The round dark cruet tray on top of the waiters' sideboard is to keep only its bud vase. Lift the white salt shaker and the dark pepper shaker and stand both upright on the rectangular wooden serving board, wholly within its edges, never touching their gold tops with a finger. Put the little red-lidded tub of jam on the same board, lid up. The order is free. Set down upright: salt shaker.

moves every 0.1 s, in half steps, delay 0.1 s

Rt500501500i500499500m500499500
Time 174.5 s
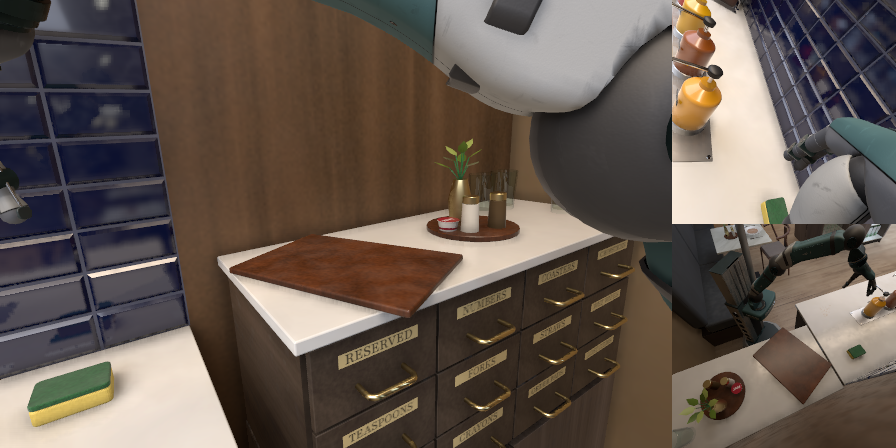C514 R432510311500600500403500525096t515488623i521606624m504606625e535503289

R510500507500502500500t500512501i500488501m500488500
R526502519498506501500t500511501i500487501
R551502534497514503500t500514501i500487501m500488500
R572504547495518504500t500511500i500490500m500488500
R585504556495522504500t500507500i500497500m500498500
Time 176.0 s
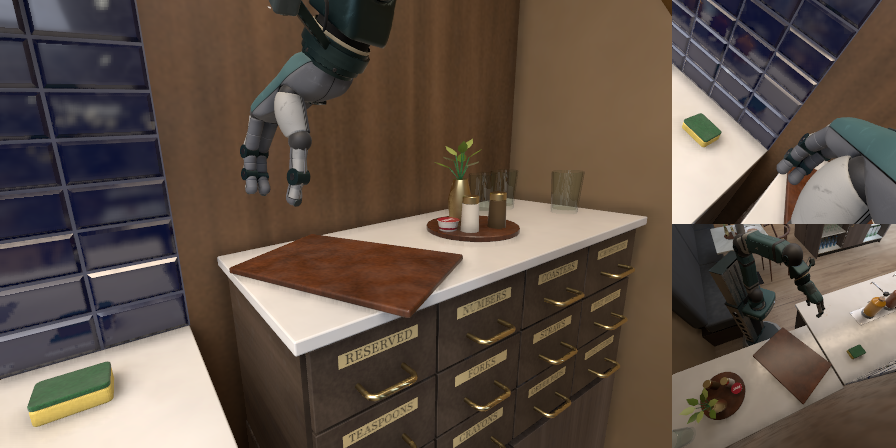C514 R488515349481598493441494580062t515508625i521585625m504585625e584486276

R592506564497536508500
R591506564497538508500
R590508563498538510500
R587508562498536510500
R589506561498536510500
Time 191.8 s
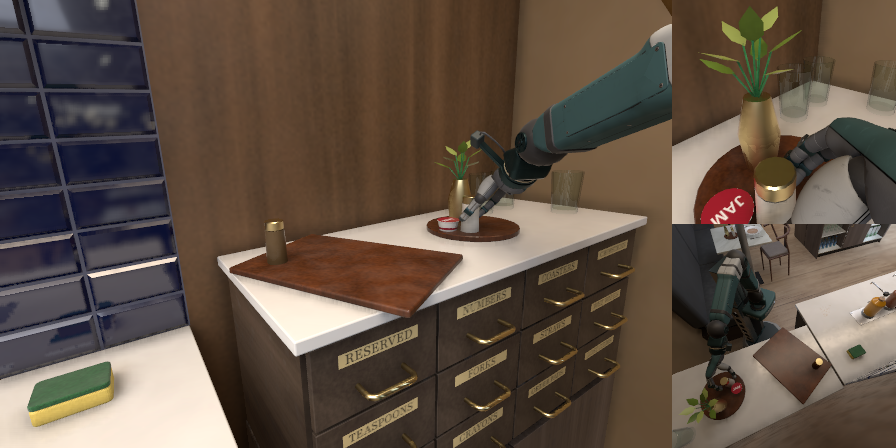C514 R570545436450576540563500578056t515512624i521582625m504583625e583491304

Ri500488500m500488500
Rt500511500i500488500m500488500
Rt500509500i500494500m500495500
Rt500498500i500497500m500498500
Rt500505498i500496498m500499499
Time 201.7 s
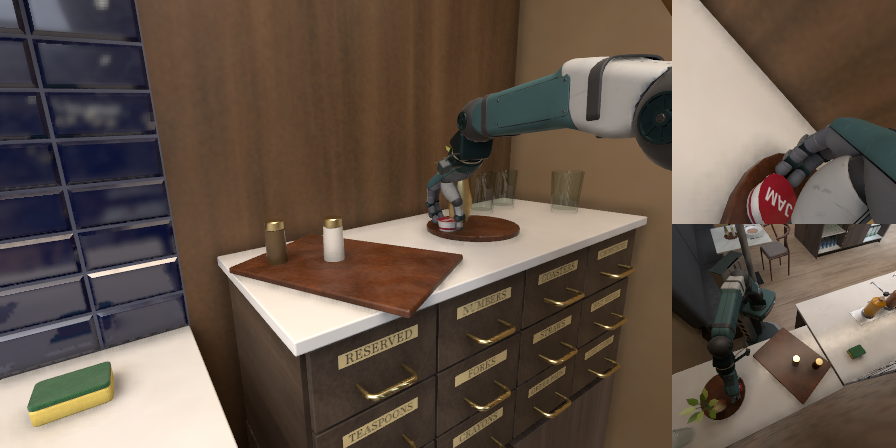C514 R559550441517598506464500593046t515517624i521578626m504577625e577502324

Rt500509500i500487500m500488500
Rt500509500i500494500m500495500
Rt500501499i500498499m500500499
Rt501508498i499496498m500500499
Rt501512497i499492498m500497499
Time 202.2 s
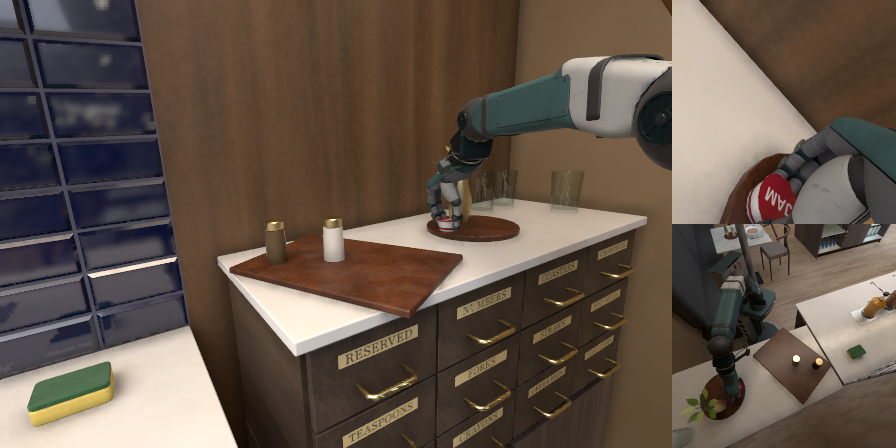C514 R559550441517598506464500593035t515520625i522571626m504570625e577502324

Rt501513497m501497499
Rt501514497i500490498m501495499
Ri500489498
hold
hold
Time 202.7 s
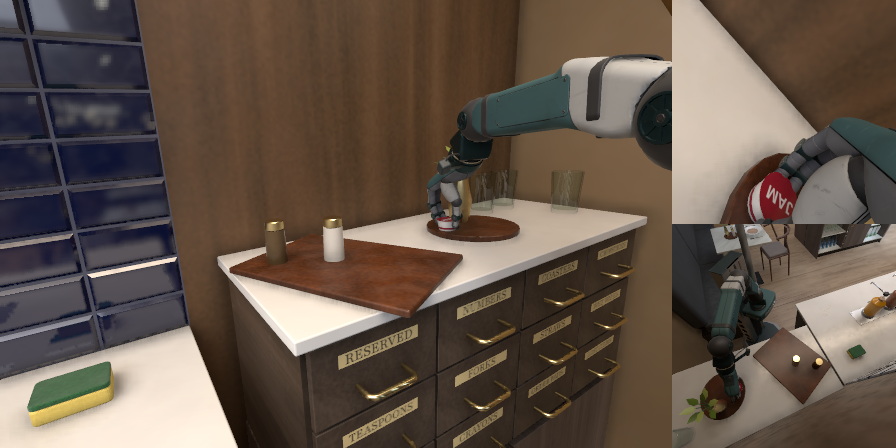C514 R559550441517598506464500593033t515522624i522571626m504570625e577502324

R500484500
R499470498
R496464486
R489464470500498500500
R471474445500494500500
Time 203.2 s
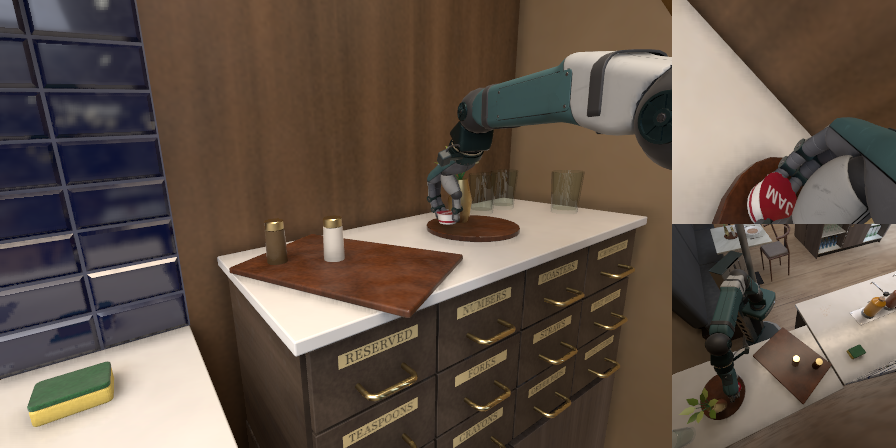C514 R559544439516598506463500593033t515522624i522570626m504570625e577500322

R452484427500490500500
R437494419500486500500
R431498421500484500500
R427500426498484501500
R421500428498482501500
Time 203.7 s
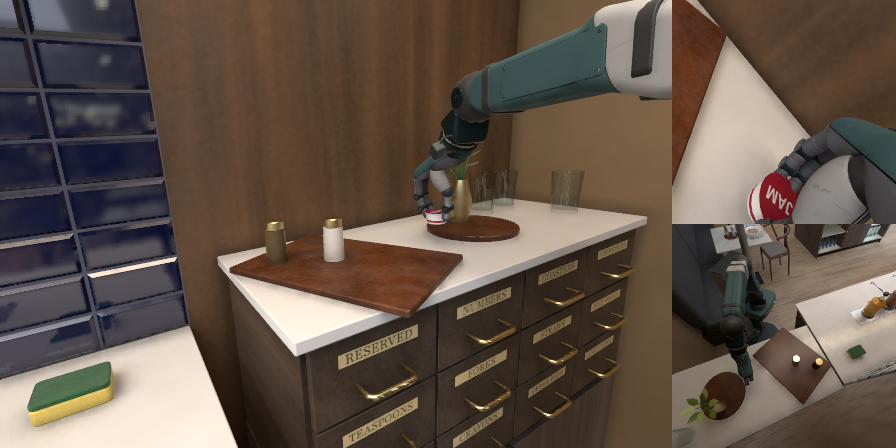C514 R545542420516598509453499588033t515522624i522570626m504570625e576492305

R418500434498482501500
R416500441498482501500
R422502454498482501500
R431502470500486500500
R450508486500490500500
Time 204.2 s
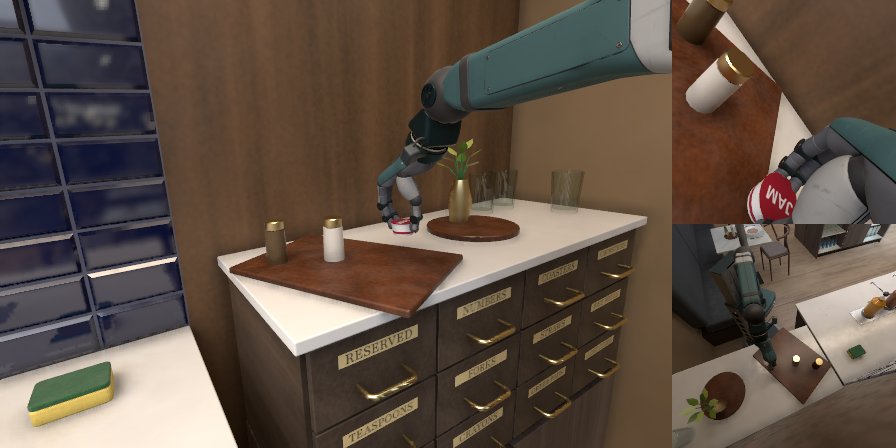C514 R525542406514598511440500580033t515522624i522570626m504570625e574490298

R468516497
R483512501
hold
R497500499500500500500
R499500498
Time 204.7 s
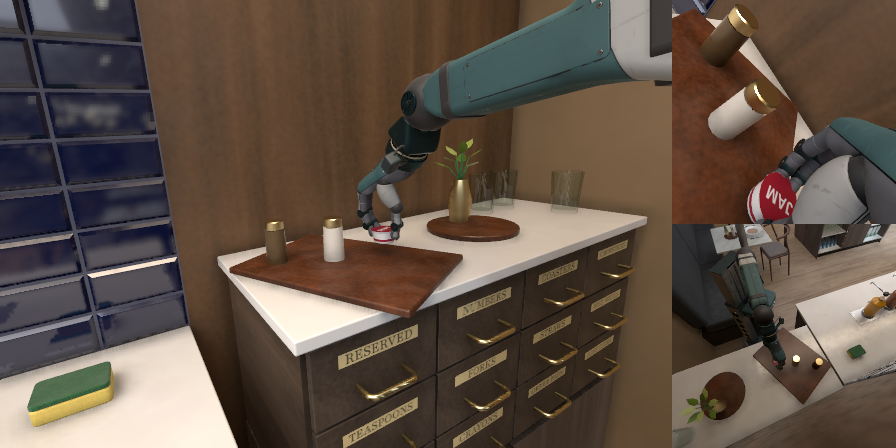C514 R520544405514598511437500578033t515522624i522570626m504570625e572490299

R500502500
R500510500
R500520500
R500524500
R500522500t502513497m500495498
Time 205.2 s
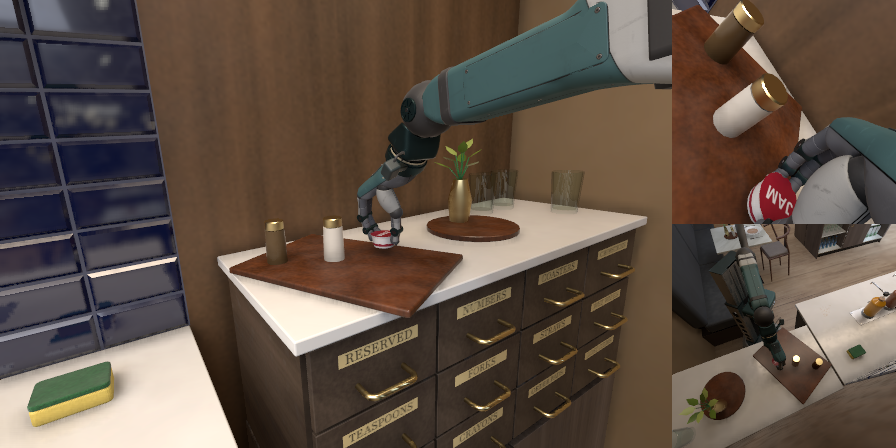C514 R520547405514598511437500578033t515522624i522570626m504570625e572491300

R500518500
R500512500
R500506500
hold
hold
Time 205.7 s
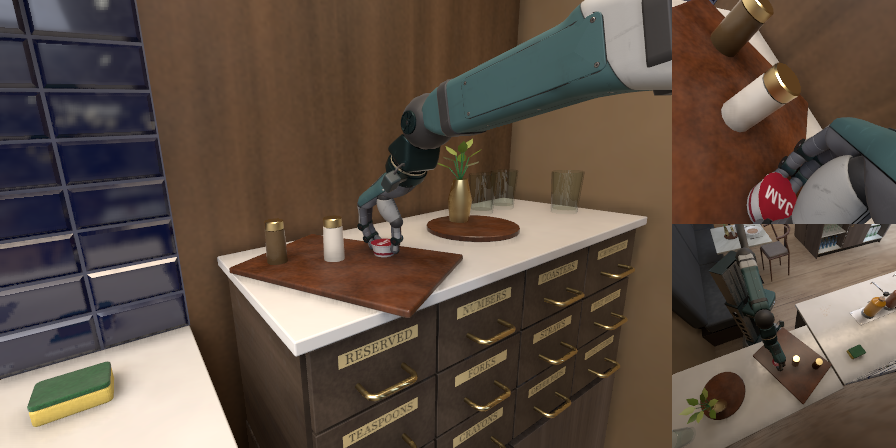C514 R520550405514598511437500578033t516521624i522570626m504569625e572491300

Rt501510498i499493498m500497499
Rt500503500i500498500m500499500
Rt500499500i500501500m500501500
Rt500497500i500503500m500503500
Rt500495500i500505500m500505500
Rt500487500i500515499m500515500
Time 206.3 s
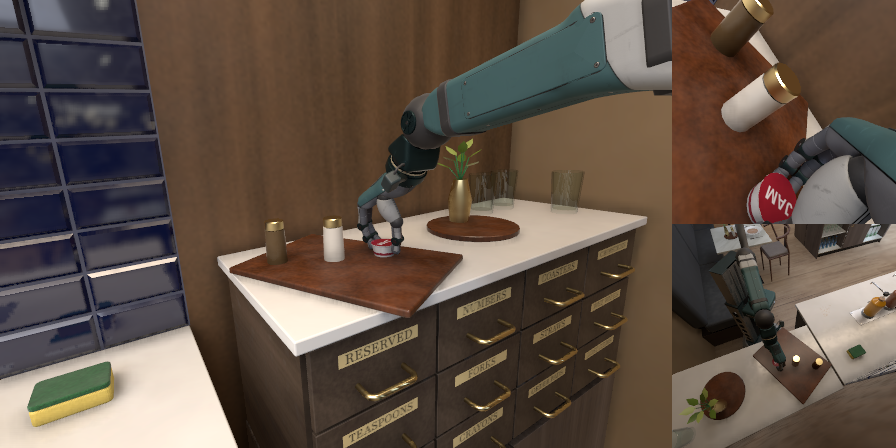C514 R520550405514598511437500578039t516518624i522573626m504572625e572491300

Rt500491500i500512499m500512500
Ri500508500
Rt500499500i499501500
hold
R500498500t500496500i500504500m500505500
R499484498t500495500i500505500m500506500
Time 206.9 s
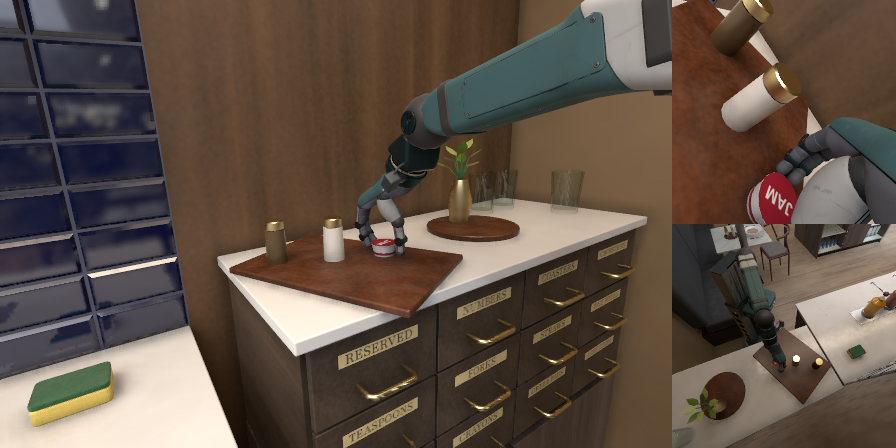C514 R520550405514598511437500578061t516509624i521585625m504585625e572491300

R496466495m500505500
R496446486500498500500
R499432478
R508422464500498500500
R515422451
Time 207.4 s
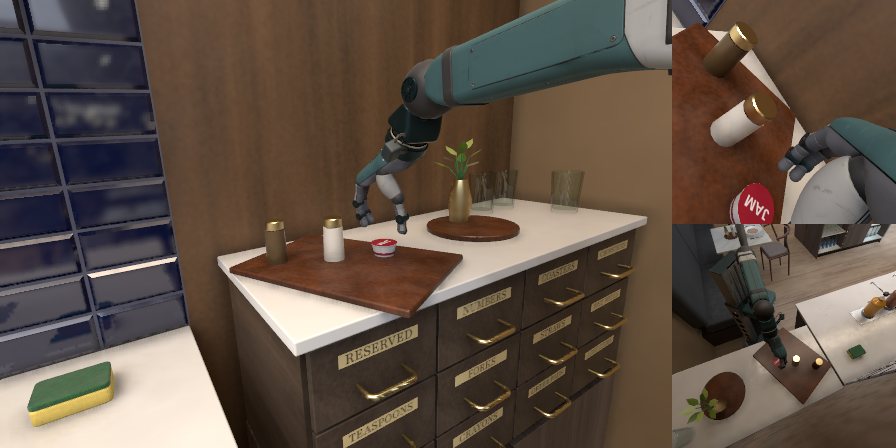C514 R520536400513598511436500577070t515504624i521589625m504589625e574489296

R522424442500498500500
R524428441
R523440448
R520452456
R516466467
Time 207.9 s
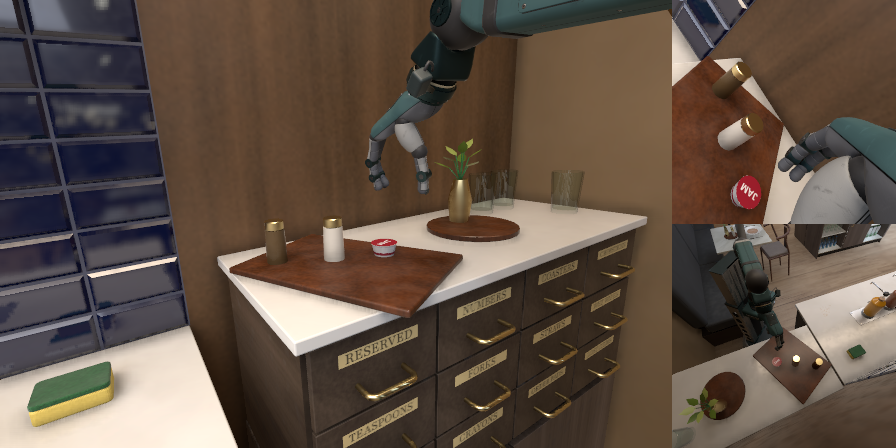C514 R526519386513598512435499576070t515504624i521589625m504589625e580487284

R513476475
R507488486
hold
R500500500
hold
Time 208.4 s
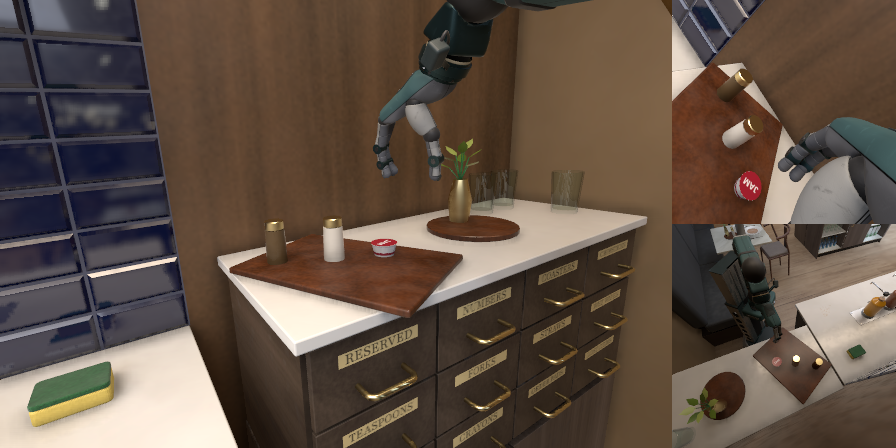C514 R527516383513598511435500576070t515504624i521589625m504589625e581487281

hold
hold
hold
hold
hold
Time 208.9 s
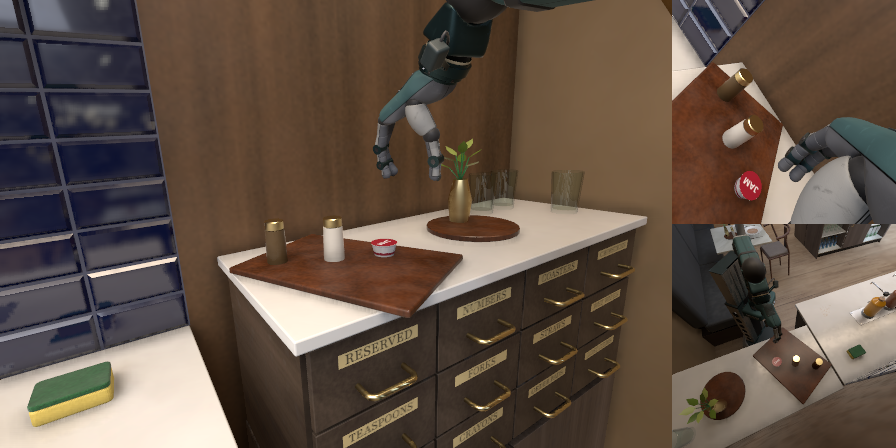C514 R527516383513598511435500576070t515504624i521589625m504589625e581487281

hold
hold
hold
hold
hold
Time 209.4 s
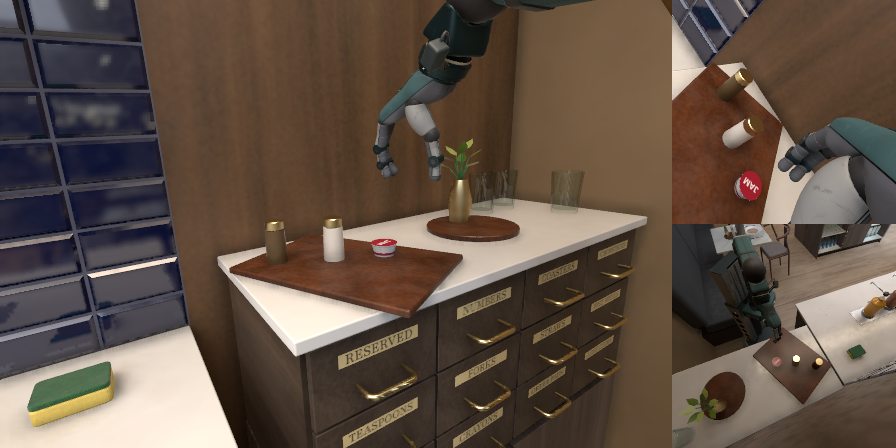C514 R527516383513598511435500576070t515504624i521589625m504589625e581487281

hold
hold
hold
hold
hold
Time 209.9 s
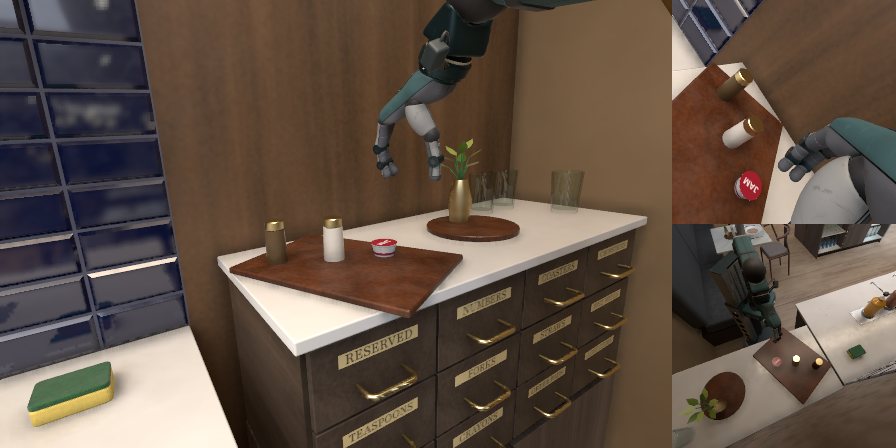C514 R527516383513598511435500576070t515504624i521589625m504589625e581487281

done
